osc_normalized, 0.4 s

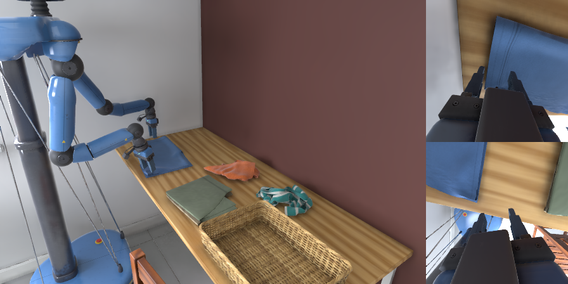R 363 -180 103, 23 11 -97, 43 -90 0, 51. L 557 357 53, 0 -9 -100, 5 -99 9, 55. Base. Camera 18 -1488 805, 44 81 -39, 88 -48 0

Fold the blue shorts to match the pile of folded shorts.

[0.000, 0.000, 0.000, 0.000, 0.000, 0.000, -0.08, 0.008, 0.017, -0.184, -0.005, 0.001, 0.005, -0.16, 0.000, 0.000, 0.000]
